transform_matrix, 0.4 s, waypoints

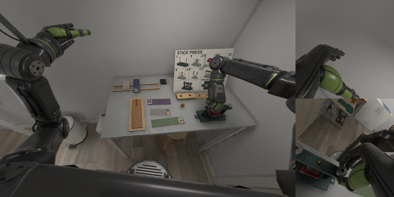R 446 -310 127, -1 1 -100, -100 -9 1, 19, tips 15 28 124, 23 63 125, 6 60 125, -10 43 56, -22 42 51. L 491 300 457, 85 -53 -5, -53 -85 4, 96, tips 15 12 123, 21 -106 124, 4 -106 125, -13 -107 122, -28 -104 102. Base. Camera 99 8 577, 63 6 -78, 10 -100 0
right matrix: 0.091 -0.996 -0.009 0.446 -0.996 -0.091 0.007 -0.310 -0.008 0.008 -1.000 0.127; gripper: 0.019; thumb: 0.015 0.028 0.124; index: 0.023 0.063 0.125; middle: 0.006 0.060 0.125; ring: -0.010 0.043 0.056; little: -0.022 0.042 0.051
left matrix: 0.061 -0.531 0.845 0.491 0.008 -0.847 -0.532 0.300 0.998 0.040 -0.047 0.457; gripper: 0.096; thumb: 0.015 0.012 0.123; index: 0.021 -0.106 0.124; middle: 0.004 -0.106 0.125; ring: -0.013 -0.107 0.122; little: -0.028 -0.104 0.102
base: 0.000 0.000 0.000

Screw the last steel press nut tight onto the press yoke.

right matrix: -0.293 -0.956 0.000 0.447 -0.956 0.293 -0.006 -0.310 0.006 -0.001 -1.000 0.126; gripper: 0.003; thumb: 0.016 0.048 0.118; index: 0.023 0.054 0.122; middle: 0.006 0.051 0.121; little: -0.021 0.042 0.051
left matrix: 0.061 -0.531 0.845 0.492 0.008 -0.847 -0.532 0.300 0.998 0.039 -0.047 0.457
